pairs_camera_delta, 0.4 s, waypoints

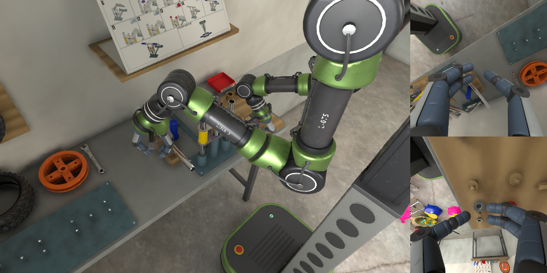R 252 -40 1265, 24 46 85, -58 -64 51, 25, tips 0 -22 130, 12 20 131, -12 20 131. L -141 40 829, -3 64 77, -100 3 -7, 17, tips 0 18 145, 12 -17 147, -12 -16 146. Base. Camera 960, 4 -64 -77

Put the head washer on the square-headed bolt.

R: position x=+5 y=+10 z=+17 rotation rx=+0.1 ry=+0.0 rz=+0.3 grip=+1 thumb thumb_x=+0 thumb_y=+0 thumb_z=+0 index index_x=+0 index_y=-1 index_z=+1 middle middle_x=+0 middle_y=+0 middle_z=+0 | L: position x=+0 y=+0 z=+0 grip=+1 thumb thumb_x=+0 thumb_y=+0 thumb_z=+0 index index_x=+0 index_y=+0 index_z=-1 middle middle_x=+0 middle_y=-1 middle_z=+0 | base forward=+0 left=+0 turn_left=+0.0
